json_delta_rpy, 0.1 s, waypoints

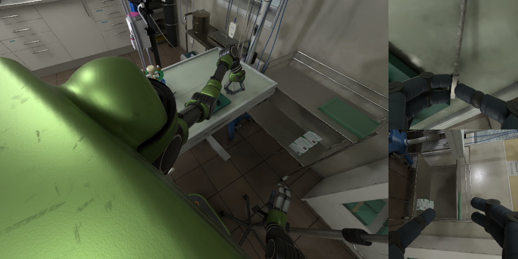R 408 -72 27, 90 40 -17, 16 7 99, 49, tips 0 -34 145, 12 33 146, -12 33 146. L 680 438 27, -15 -13 -98, 66 -75 0, 3, tips 0 10 128, 12 -10 130, -12 -10 130. Base. Head 52 57. Camera 77 57 642, 34 43 -84, 79 -62 0

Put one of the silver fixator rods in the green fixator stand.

{"right": {"position": {"x": -0.2, "y": -0.1, "z": 0.6}, "rotation": {"roll": -0.3, "pitch": 0.3, "yaw": -0.7}, "thumb": {"thumb_x": 0.0, "thumb_y": -0.3, "thumb_z": 0.0}, "index": {"index_x": 0.0, "index_y": -0.7, "index_z": 0.2}, "middle": {"middle_x": 0.0, "middle_y": -0.7, "middle_z": 0.2}}, "left": {"position": {"x": -18.1, "y": -6.0, "z": 0.0}, "rotation": {"roll": 0.4, "pitch": -0.6, "yaw": 0.3}, "grip": 0.00, "thumb": {"thumb_x": 0.0, "thumb_y": -0.8, "thumb_z": -0.7}, "index": {"index_x": 0.0, "index_y": 1.9, "index_z": -1.2}, "middle": {"middle_x": 0.0, "middle_y": 0.2, "middle_z": -0.6}}, "base": {"forward": 0.0, "left": -0.1, "turn_left": 0.0}, "head": {"pan": -1.0, "tilt": 0.2}}
